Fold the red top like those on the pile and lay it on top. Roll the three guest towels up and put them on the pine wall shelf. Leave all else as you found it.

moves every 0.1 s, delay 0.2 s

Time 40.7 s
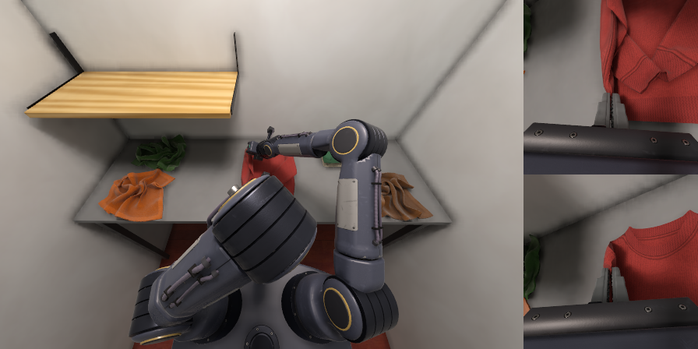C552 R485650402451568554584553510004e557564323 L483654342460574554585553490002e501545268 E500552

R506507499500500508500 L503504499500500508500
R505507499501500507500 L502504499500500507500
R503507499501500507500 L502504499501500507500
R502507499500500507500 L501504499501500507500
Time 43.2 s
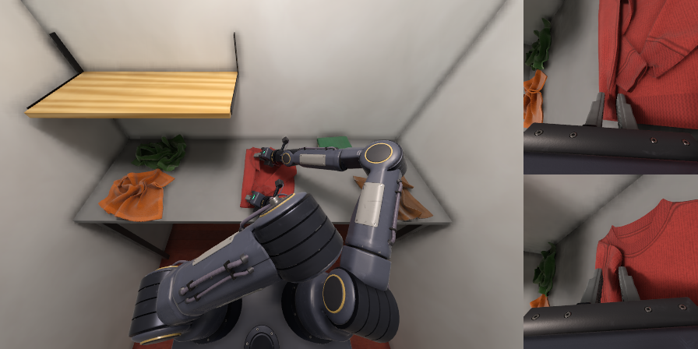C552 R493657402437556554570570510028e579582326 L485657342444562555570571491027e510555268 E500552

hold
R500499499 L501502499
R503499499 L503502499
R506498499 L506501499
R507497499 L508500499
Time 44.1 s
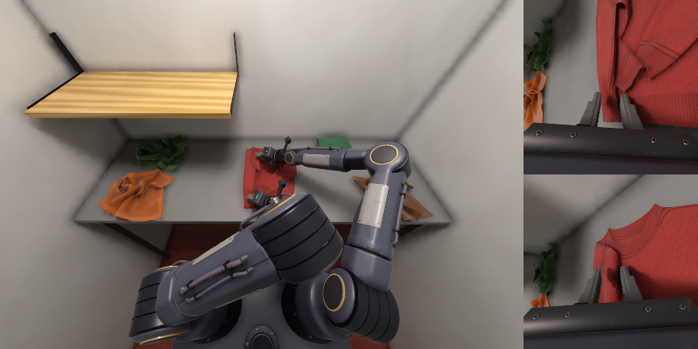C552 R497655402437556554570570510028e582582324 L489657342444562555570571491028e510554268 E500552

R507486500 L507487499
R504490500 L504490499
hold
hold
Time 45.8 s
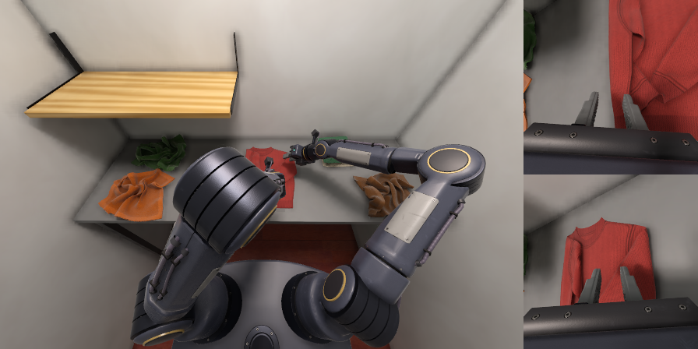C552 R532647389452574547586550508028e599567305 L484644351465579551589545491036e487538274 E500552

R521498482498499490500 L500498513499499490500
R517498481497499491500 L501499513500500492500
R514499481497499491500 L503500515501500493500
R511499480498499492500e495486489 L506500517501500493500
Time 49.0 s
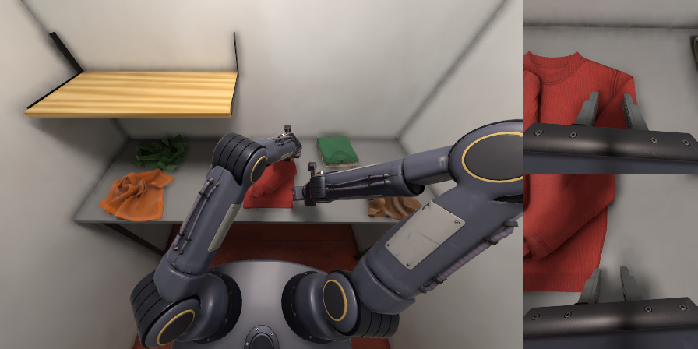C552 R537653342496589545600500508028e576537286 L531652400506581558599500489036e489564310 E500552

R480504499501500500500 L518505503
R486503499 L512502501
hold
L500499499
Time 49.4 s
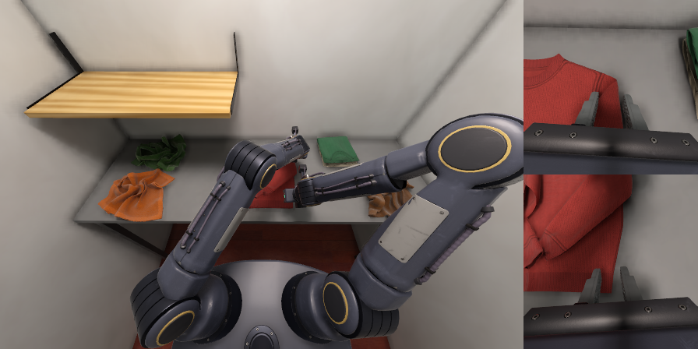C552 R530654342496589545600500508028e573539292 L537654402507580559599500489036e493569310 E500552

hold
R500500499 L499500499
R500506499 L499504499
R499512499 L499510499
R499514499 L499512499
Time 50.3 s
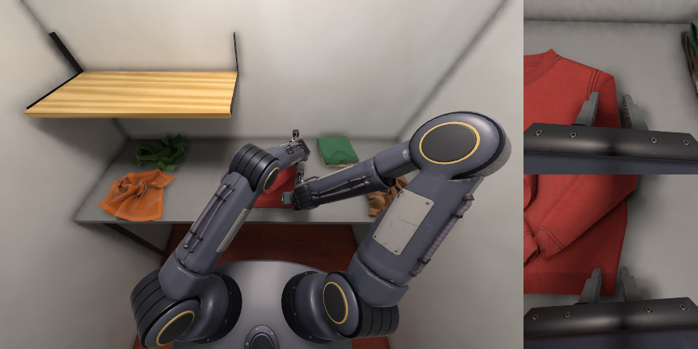C552 R530660342496589545600500508028e573543298 L537659402507580560599500489036e495572311 E500552

R500503499500500499497 L498504499501500500496
R498502499 L496504499
R497502499500500500493 L495504499499500500489
R497502499 L494503499499500500500
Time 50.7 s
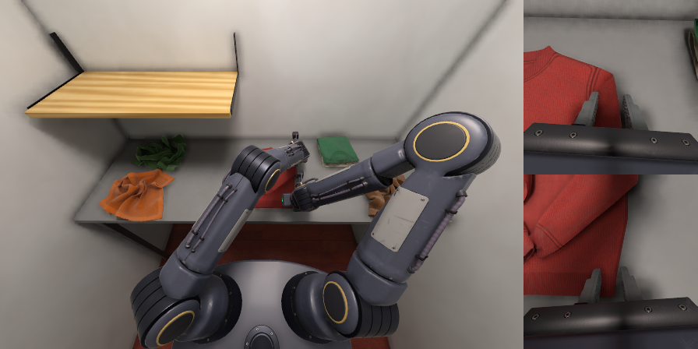C552 R530661342496589546600500508028e572544300 L537660402507579561599500489034e496572311 E500552

R498501499499500499496 L496503499499500500494
L495503499
R498501500500500499495 L495503499499500500493
R497501500500500500500 L494503498
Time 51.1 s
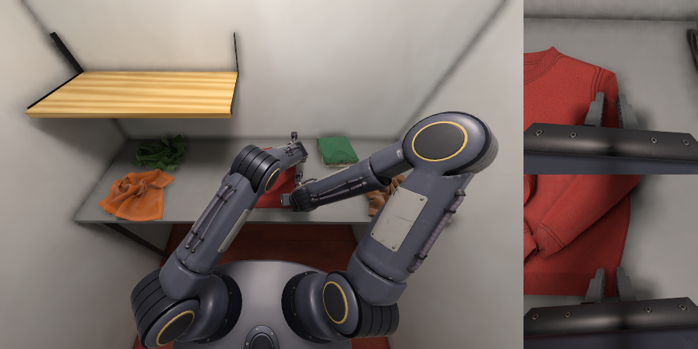C552 R529661342496589545600500508017e572544300 L536660402507579560599500489019e495572311 E500552

R497501499500500500494 L496503498499500500494
R497502499500500500494 L495503499499500500494
R497501499 L496503499
R497501499 L496503498
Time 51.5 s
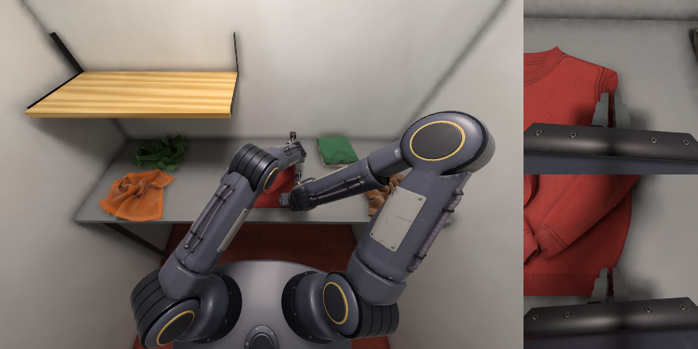C552 R528661342496589546600500508004e572544300 L534660402507580560599500489005e494571311 E500552

hold
hold
hold
hold
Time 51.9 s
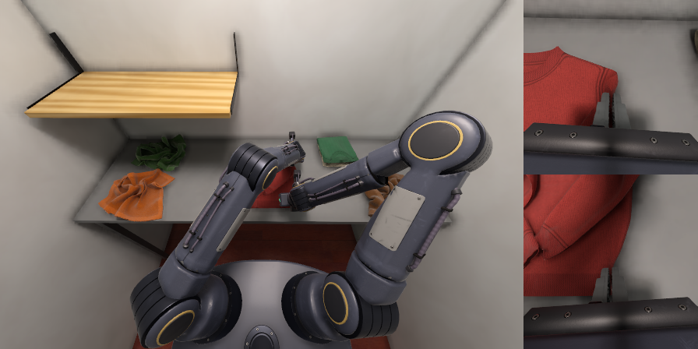C552 R528661342496589546600500508004e571544300 L534660402507580560599500489005e494571311 E500552

R498498499500499498500 L497498499500500498500
R497495499500499496500 L497494499500500496500
R496493500500500494500 L496490499500500495500
R497492499500500493495 L497488498500500494500
R497492499500500493500 L496487499500500493500
R496492499500500493500 L494488499500500492500
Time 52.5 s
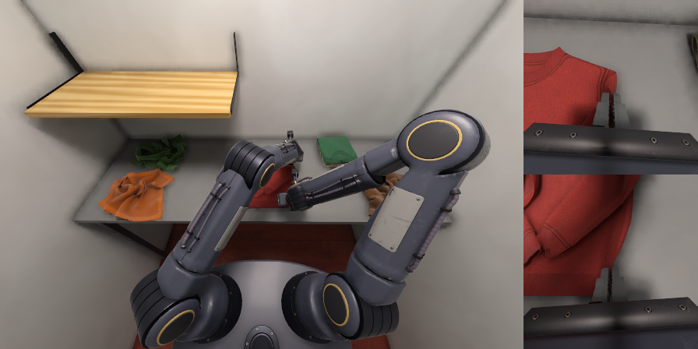C552 R527659342502589546600494508003e568543300 L533658402511579560599495489005e491567311 E500552

R494492499500500492500 L492487500500500492500
R493493499500500492500 L490488499499500492500
R492493499500500491500 L488489499499500492500
R491493499500500491500 L486489499500500491500
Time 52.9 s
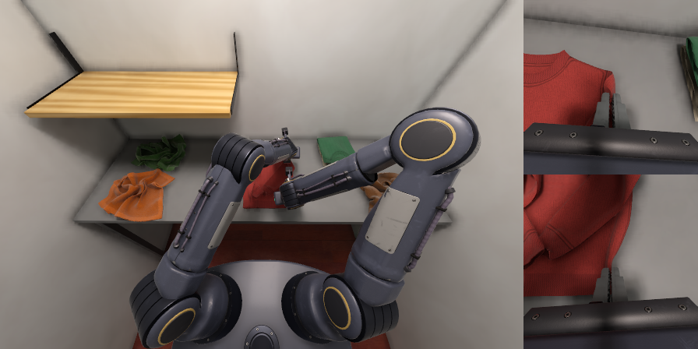C552 R526656342511588545598484508002e563542300 L531653402520578560598484489005e483562312 E500552

R490493499500500491500 L485490499500500491500
R490494499500500491500 L484491499500500490500
R489496500500500490500 L482493500500500490500
R489497499500500490500 L481495500500500490500
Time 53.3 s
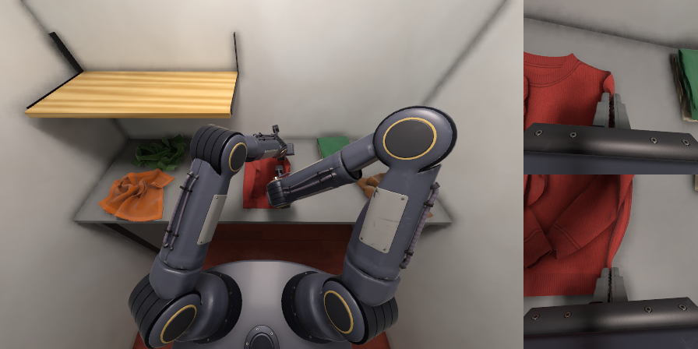C552 R522653342523586545595470508002e556542302 L524649402530574560595470489004e473558314 E500552

R489498499500500490500 L480497499500500490500
R490499499500500490500 L481499499500500491500
R490500500500500490500 L481501499500500491500
R491501499500500491500 L482502499500500490500
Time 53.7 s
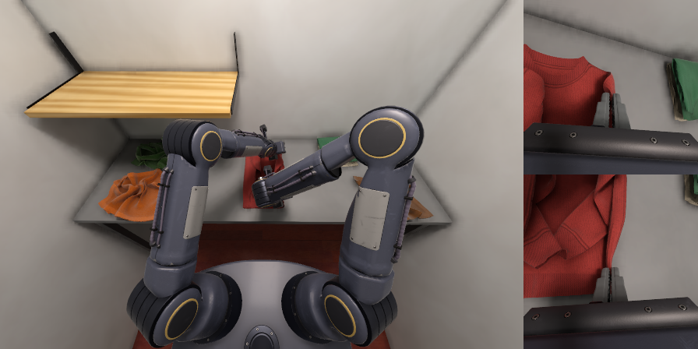C552 R518653342533583545591459509002e547545306 L517648402539570560590458489004e459557317 E500552

R492502499500500491500 L483505499500500490500
R493503499500500491500 L485506499500500491500
R493504499501500491500 L488507499500501492500
R494504499501500492500 L489507499500500492500
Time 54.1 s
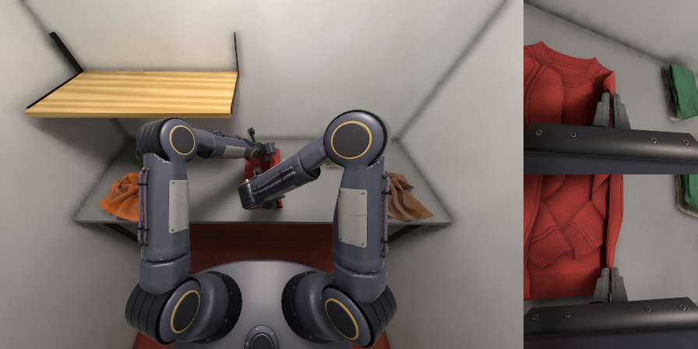C552 R514654342545577545584446509002e538548309 L510650402549564560583446490004e444561320 E500552

R496505499500500492500 L491508499500500492500
R498505499500500492500 L493508499500500492500
R498505499500500493500 L495508499500500493500
R499504499500500494500 L496507499501500493500
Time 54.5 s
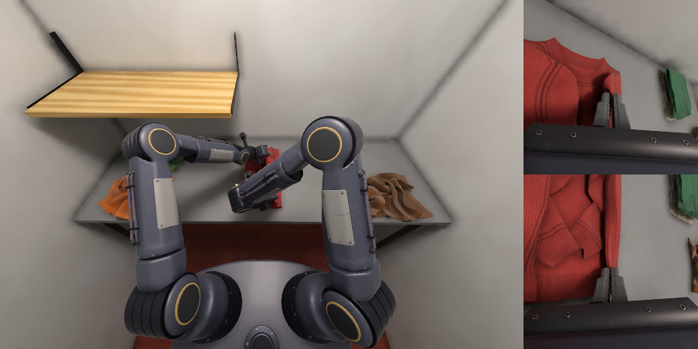C552 R512656342554571545577436508002e529553311 L506653402556558559577437489004e431569323 E500552

R500504500500500494500 L498507499501500494500
R500504499500500495500 L498506500500500495500
R500502499500500497500 L500502500500500497500
hold
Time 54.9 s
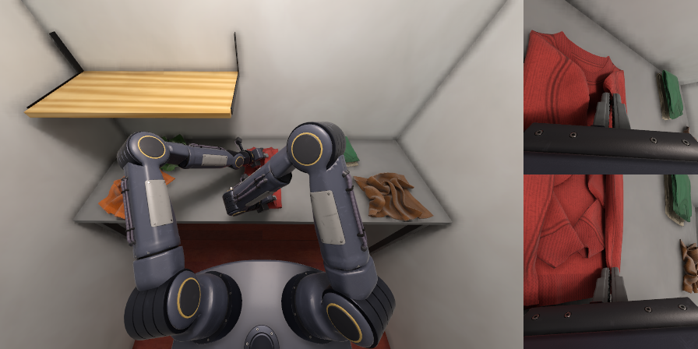C552 R512658342559567545572431509002e524556312 L505656402560553560572431489004e424577325 E500552

hold
hold
hold
hold
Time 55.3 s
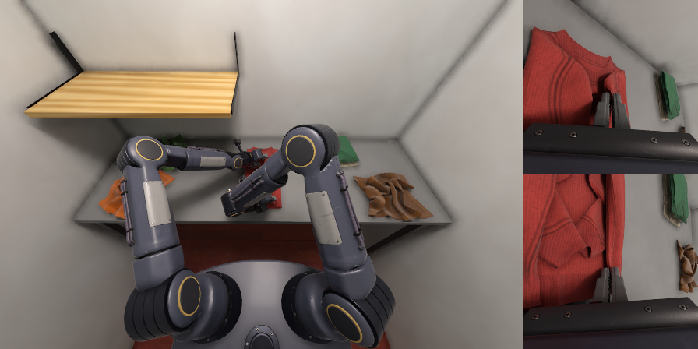C552 R512658342560566545571430509002e523557312 L505656402561552560570430489004e423578325 E500552

L501499499
L502499499
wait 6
R500499499500500500526 L500500498500500500524
hold
L500499499
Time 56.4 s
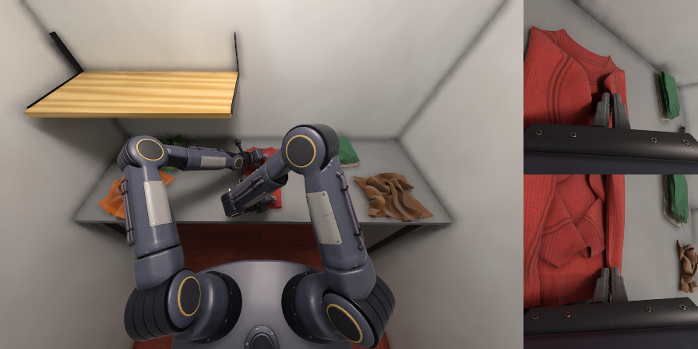C552 R512658342560566545571430509002e524557312 L505656402561552560570430489004e423578325 E500552

hold
hold
hold
R501502499500500500500
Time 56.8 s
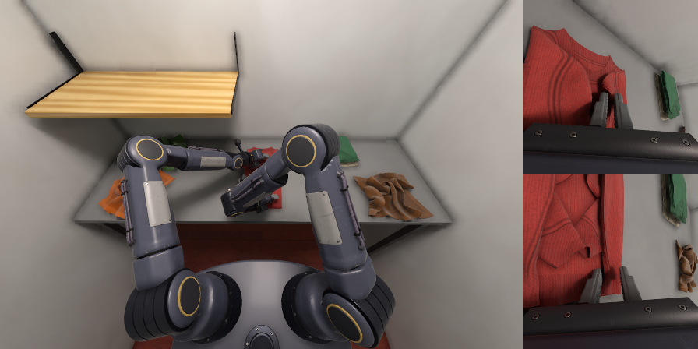C552 R512657342560566545570429508027e524556312 L505656402561552560570430489024e423578325 E500552

hold
R500502499
R498501499 L499499499
R495501499 L498498499
R493500499 L496497499
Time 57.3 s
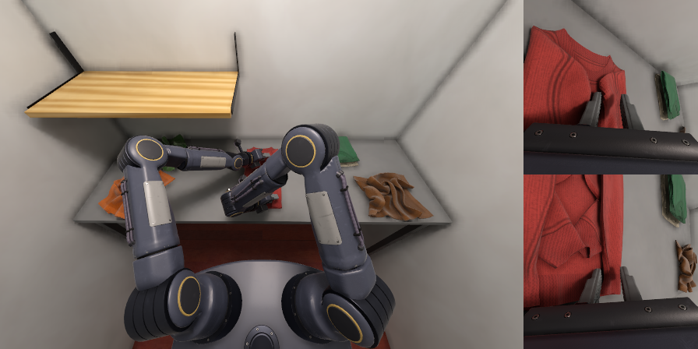C552 R512657342561565545570429508027e523557312 L505656402561552560570430489028e423578325 E500552

R493498499 L496496499
R493495499 L496493499
R494492499 L497489499
R494487499 L496484499
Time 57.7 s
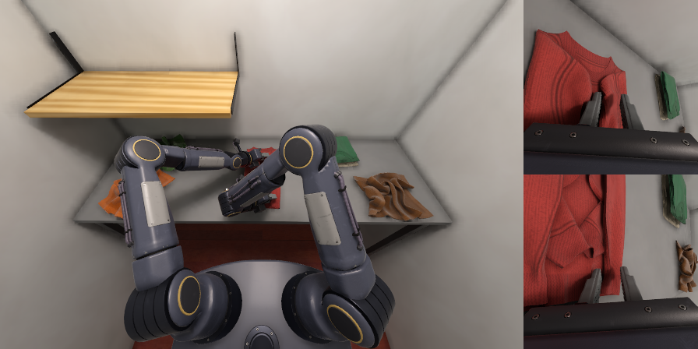C552 R509656342561566545570429508028e522557311 L503655402561552560570430489028e421577324 E500552

R496484500500500501503 L496481499500501501503
R505485505501498505500 L494484500502505504500
R517489510501496510506 L492490502503508508506
R523491514501495513500e545482497 L490494503504510510500
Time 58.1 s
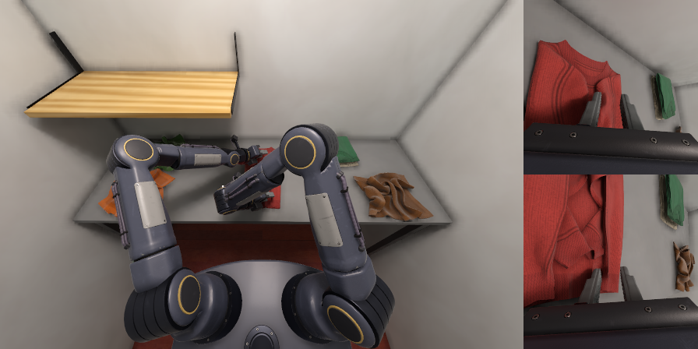C552 R507652342560566545571430509028e525553309 L501649402561553559571430488028e417575322 E500552

R523492515501495513500e547484495 L491493503504511510509e480521499
R522493516502495513500 L491495503504511510500e482523500
R520493516502495513506 L490495504504511511503
R518493516501495512500 L491495504504511511500
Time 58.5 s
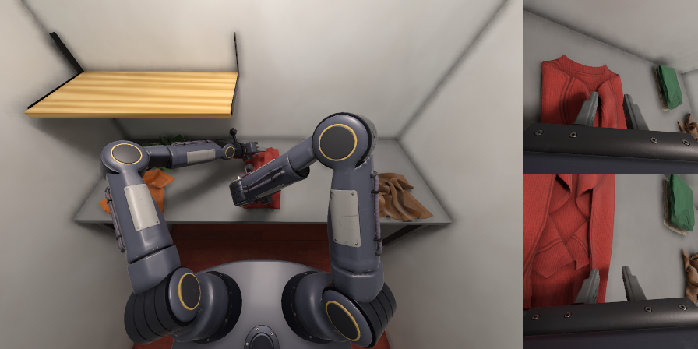C552 R516648349542575551582445513034e543546307 L497647403562559552577443473037e410582321 E500552

R516493516501494512503 L492497503504511510503
R513494517502494513500 L492498503504511510500
R511495518502495513500 L492498504504511510503
R507497519501495513500 L493498505504511510500
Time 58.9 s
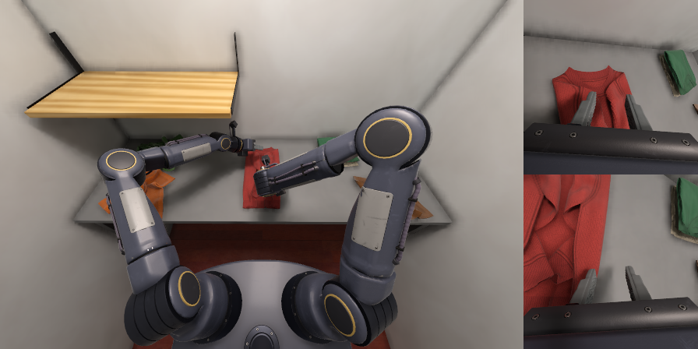C552 R522646355527580554589458519043e558542301 L493646405561564547579455459043e407587321 E500552

R504498519501494512500 L493500505504510510500
R501498519501493510500 L494500505504509508500
R500499520501491508503 L494499505504508505500
R499499522501489507500 L495500505505508503500
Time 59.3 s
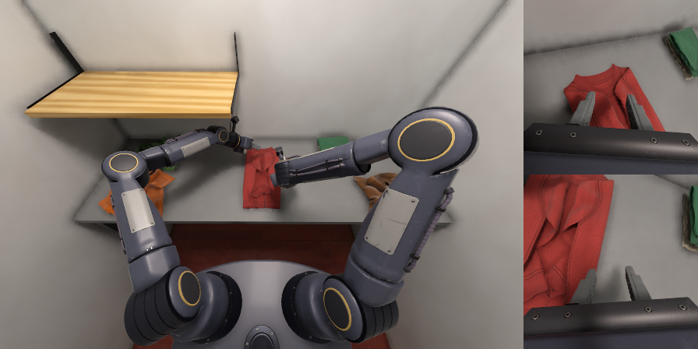C552 R525645363508582557593474525043e567542299 L490645407558570542578469445046e408589322 E500552

R499500522501489506500 L495501505505508503500
R498500522500489506500 L495501506505508503500
R498500524500489506500 L495501507505508503500
R498500525501489507500 L496502507505508503500
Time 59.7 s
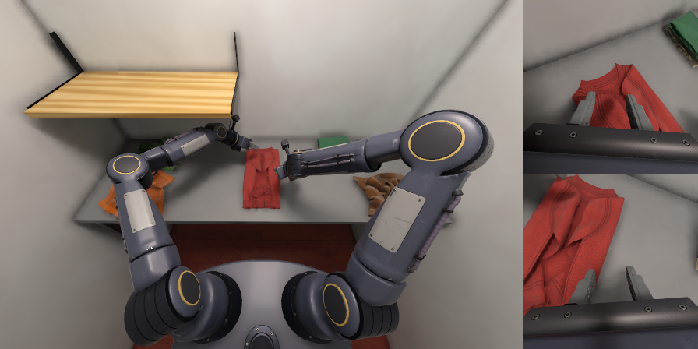C552 R524645373490582557590483540046e572544300 L488646410559570539571477433046e408593323 E500552

R498500524501489507500 L496502507505508503500
R498499524501489506500 L496504506504508503500
R498499525501489506500 L495504507505508503500
R498500524501489506500 L497505507505507503500
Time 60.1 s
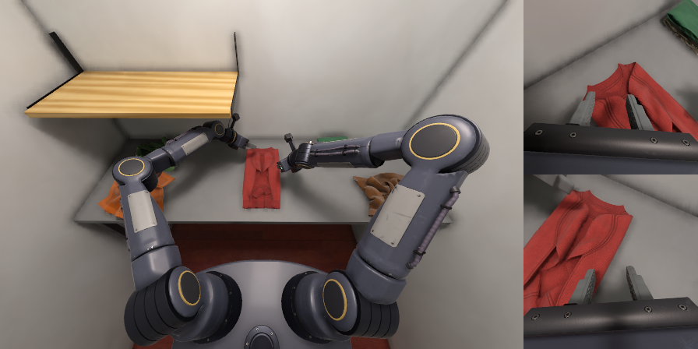C552 R523645383475580555585490552046e580551305 L486647413561570537564484425046e409598325 E500552

R498500523501489506500 L497504507505507503500
R498500522501489507500 L497505507505508503500
R498500521501489506500 L497506508505508503500
R499501520501490504500 L497507509505508503500
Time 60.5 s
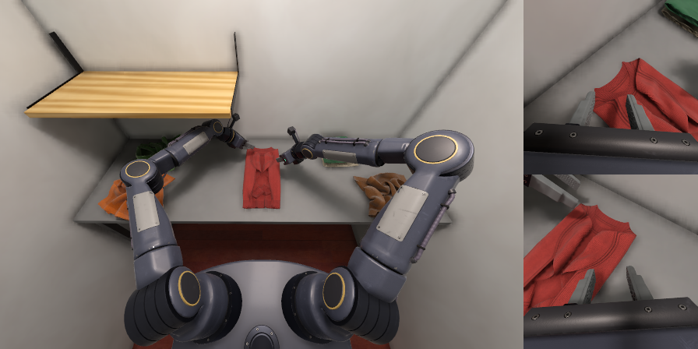C552 R522645393461577551576497564046e592567310 L484649416562570535556492418046e411602326 E500552

R498501519501492502500 L498507508504508502500
R496502518501493502500 L498505504503505502500
R495503518501493501500
R495503518501493501500
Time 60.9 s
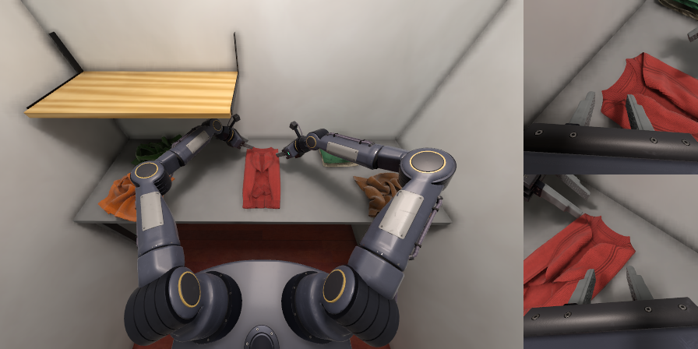C552 R521646402449574545567501575046e597582315 L483653420563571532546499411046e415606328 E500552

R494504518501493501500
R494505518501493501500
R493505517501493501500
R493505516501494501500
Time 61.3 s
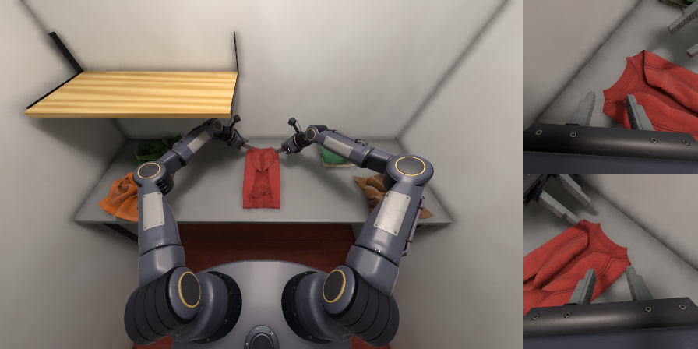C552 R520648409444573541560501580046e594592321 L483652420562571533546500411046e415606328 E500552

R492507516502494501500
R492507516502493501500
R492506514501493501500
R495503508
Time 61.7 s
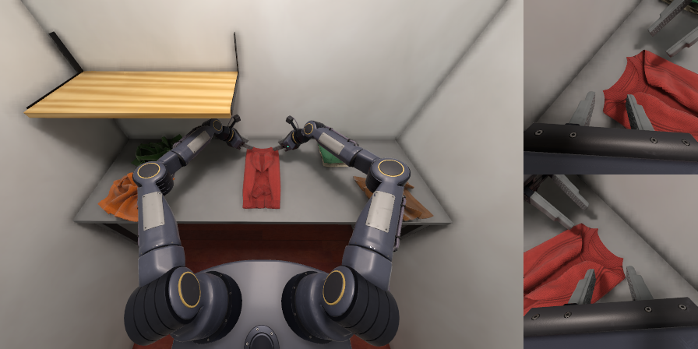C552 R516651417439571535550500586046e587601326 L483652419562571533547500411046e415606328 E500552

R498501502
hold
hold
R500506498498500501500 L500506498498500499500
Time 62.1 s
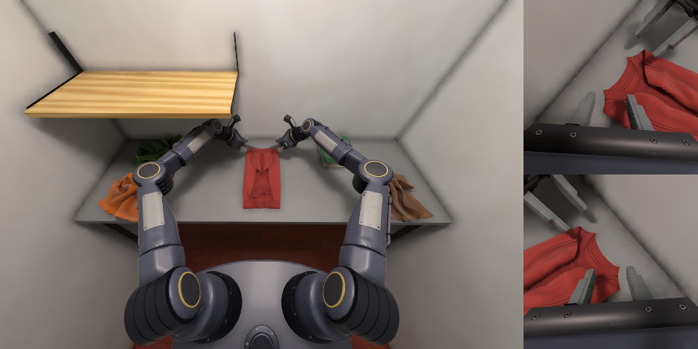C552 R515653419438571533547500588046e583603328 L483652419562571533547500411046e415606328 E500552

R500512497497500502500 L500512497497500498500
R499515496496500502500 L501515497496500497500
R500512497496500502500 L501512497496500497500
R500510498e495512503 L501509498
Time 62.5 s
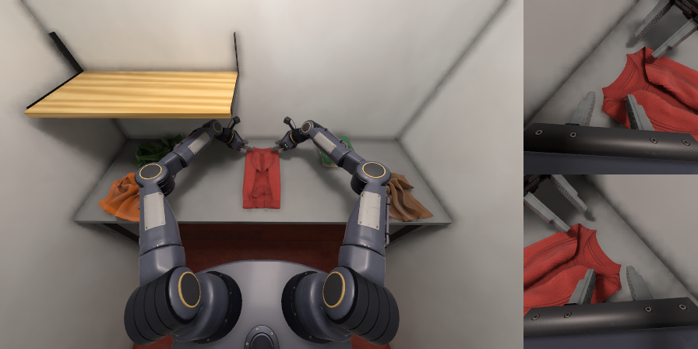C552 R515657419436571531547504588046e583606329 L483657419564571530546496412046e415609329 E500552

R500508499e497510501 L500508498499500500500
R500505499e497507501 L500506499
R500503498500500500493 L500504499500500500493
R499502497 L501502497
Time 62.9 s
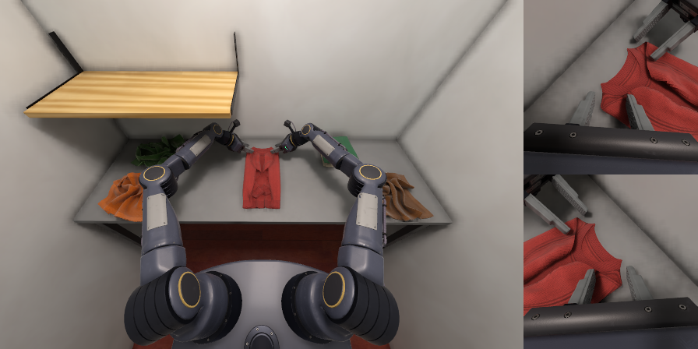C552 R515660419435570529547507588046e582610329 L483660419565570528546493412046e416611329 E500552

R498502496500500500486 L501501496500500500487
R498502495 L502501495
R500501496500500499490 L501501496500500501489
R499502496 L501501496e499503499
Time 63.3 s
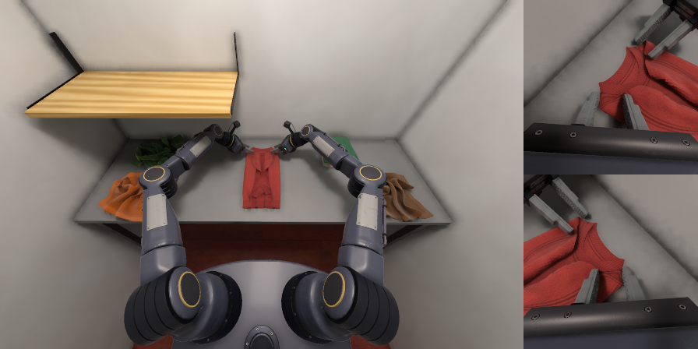C552 R514660418435570529547508588026e583610329 L484661418565570528546493412028e416611329 E500552

R500502497500500499494 L500501497500500501493
R499502497 L501501496500500500500
R500502497500500499494 L501501497500500500493
R499502496 L501501496
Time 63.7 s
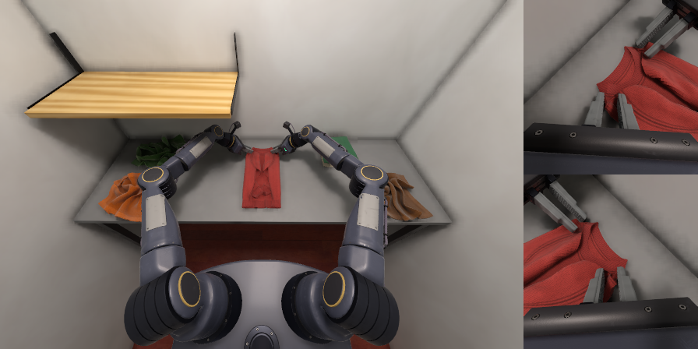C552 R513660417435570529547507588014e583609329 L485661417565570528546493412014e415612329 E500552

R500502496500501500493 L500502497500500501493
R499502496500500500493 L501502496500500501494
R500503497
hold
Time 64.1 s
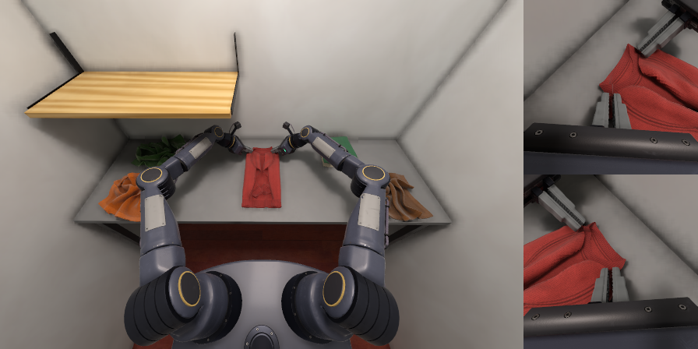C552 R513660416435570529547507588005e585609328 L485661416565570529546493412006e414612328 E500552

L500502498
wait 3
R500499496501499499500 L500498496501501500500
R500496495503498499500 L500495495503503500500
R500493494505497500500 L500492494505503500500
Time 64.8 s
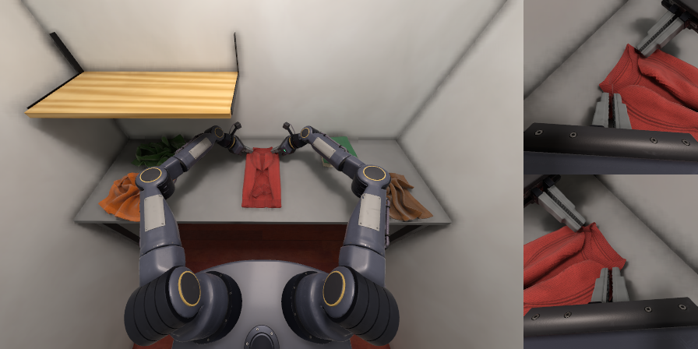C552 R513660416435570529547507588005e585609328 L485660416565570529546493412006e413611328 E500552

R500489494505496500500 L500489494506504500500
R501488493506496501500 L499488493506504499500
R500487492506496501500 L500488492506504499500
R500488491507496501500 L500487491506504499500
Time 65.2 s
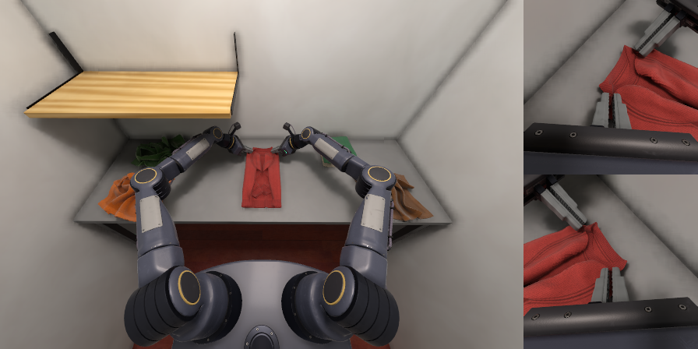C552 R513657414434568531543501590004e589607326 L485657414567568530542499409006e409610326 E500552

R500486491507495500500 L500486490507505500500
R500487489507495500500 L500486489507505500500
R500486487508495500500 L500487487508505500500
R500486485508495500500 L500486485508505499500
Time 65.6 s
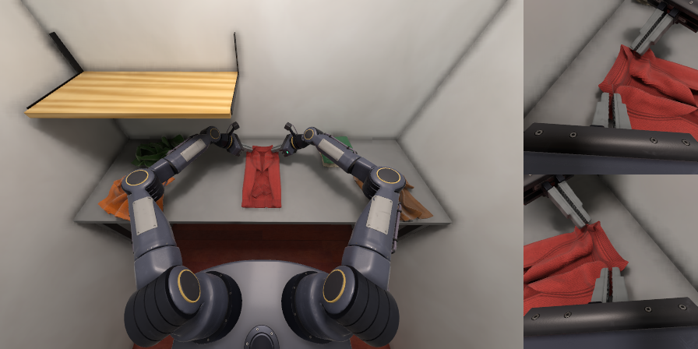C552 R513653410431565533537493592004e594606323 L485653410569565532536507407006e404609323 E500552

R500486484508494500500 L500486484508505499500
R500486483508494500500e513502491 L500486483508505500500
R500486481509494500500 L500486481509506501500
R500486479509495499500 L499486479509506501500
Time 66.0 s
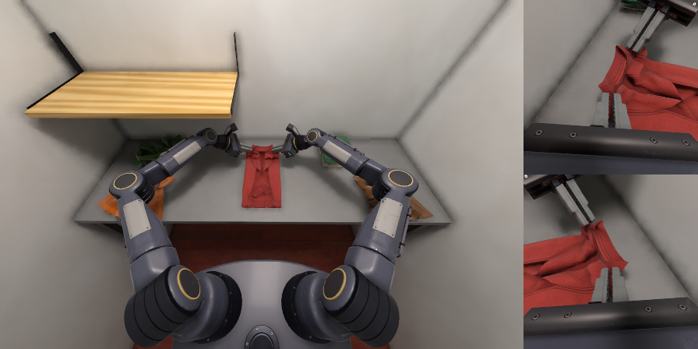C552 R513647405428561535530482594004e600605319 L485647405572560534530517406006e398608319 E500552

R500487478509495499500 L500487478509506501500e486500489
R500488477509494499500 L500488477509506501500e486500488
R500490476509494498500 L500490476509506502500e486499487
R500492474508494497500 L499492475509505503500
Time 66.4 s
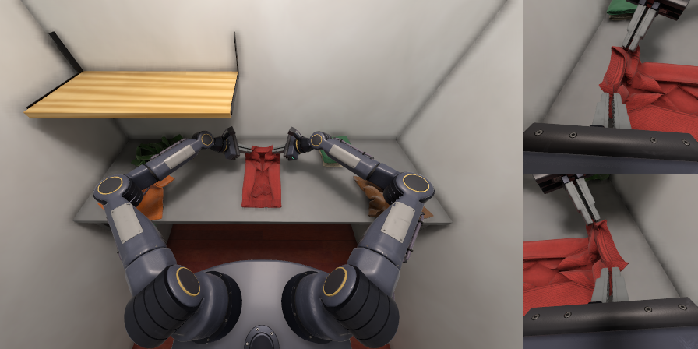C552 R513643396426557537523470593004e606603313 L485643396574557536522530407006e392607314 E500552

R500490473509494497500 L500490473509506503500
R500493473509494496500 L500492472509506503500
R500495473509494496500 L500495472509506504500
R500496473508494496500 L500497473508506504500
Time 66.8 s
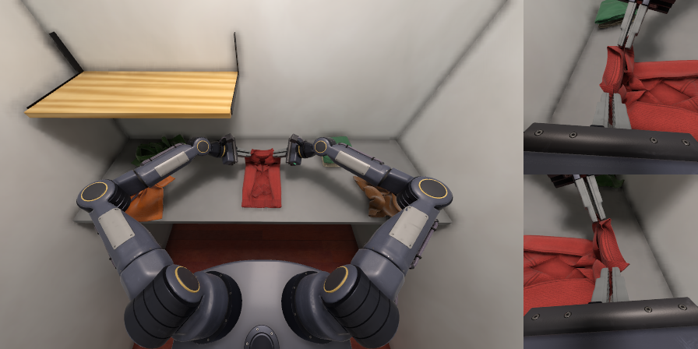C552 R513638385426555538513456589004e612599307 L485638385575555537512544411006e386603307 E500552

R500498472508494495500 L500498473508506505500
R500499472508494494500e508491487 L500499472507506505500
R500501472507493494500 L499501473507506506500
R500503474507493494500 L500503474507507506500
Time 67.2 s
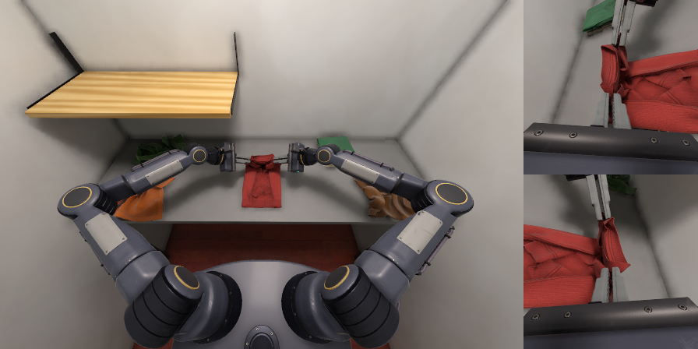C552 R513637375426556538504447585004e616594301 L485637376574556537503553415005e382599302 E500552

R500504476507494494500 L500504476507507507500e494494491
R500506476506494493500 L500505476506506507500
R500507477506494493500 L500506477506506507500
R500508479505494493500 L500508478506506507500
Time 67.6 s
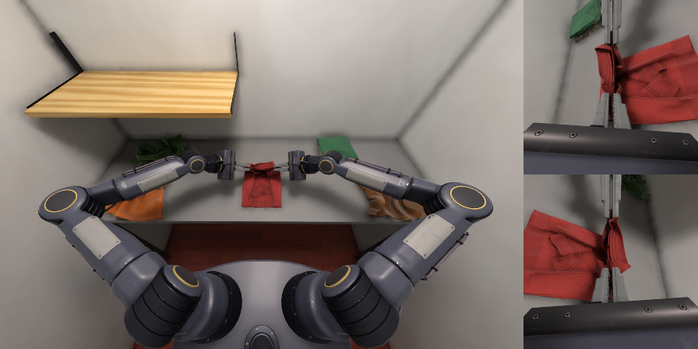C552 R513639365428558537491439579004e617590297 L485639365573559536490561421005e379595298 E500552

R500508480505494493500 L500509480505506507500
R500509481505494492500 L500509482505506507500
R500509483505494492500 L500510483505506507500
R500509486504495493500 L500510485504506507500
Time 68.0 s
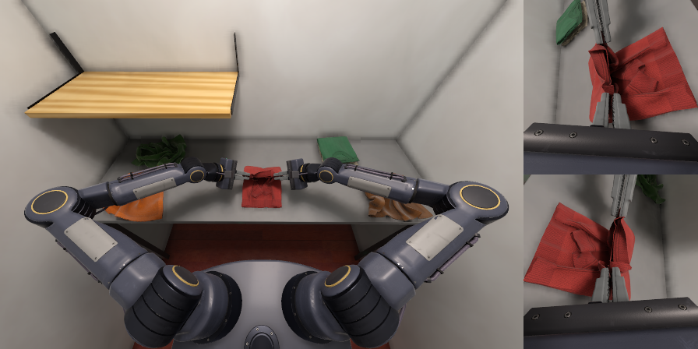C552 R513643356431563536477434572004e617584295 L485643356569563535476566428005e379591295 E500552

R500510487504495493500 L500510487503505507500
R500510488503494493500e497496502 L500510488504505507500
R500510489503494494500e498498502 L500510489504505506500
R500510491503495494500e497498503 L500509490503505506500
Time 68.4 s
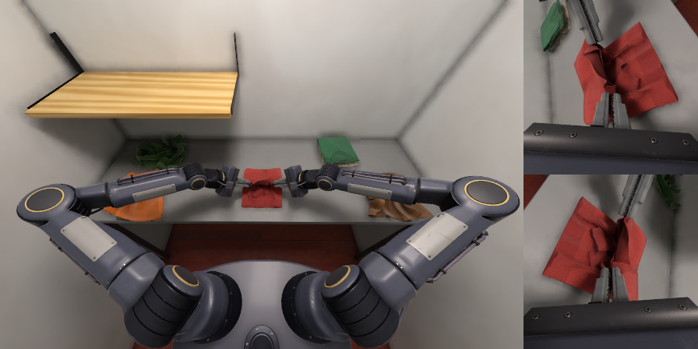C552 R513647351435568534465434566004e615579295 L485647351565568533464567434005e380587295 E500552

R500509492503496494500e495495504 L499508492502504506500
R500508493502496495500e495496504 L499509493502504506500
R500508494502496495500e496496504 L500508494502504505500
R500508495502496495500 L501508495502504504500
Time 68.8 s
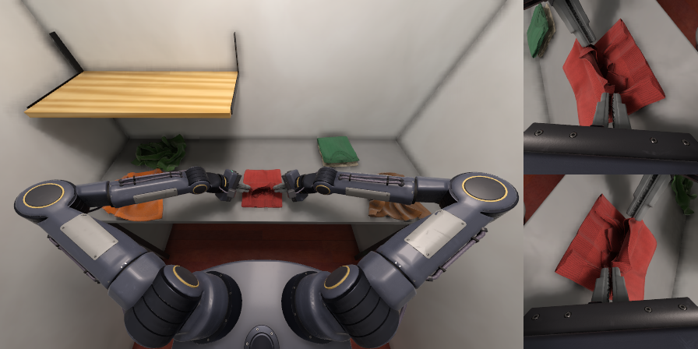C552 R513650348438571533456434561004e613578297 L484650348562572532456566439005e381585296 E500552

R500507495502497496500 L500507496502504504500
R500504497501498498500 L500504497
R500501498
hold
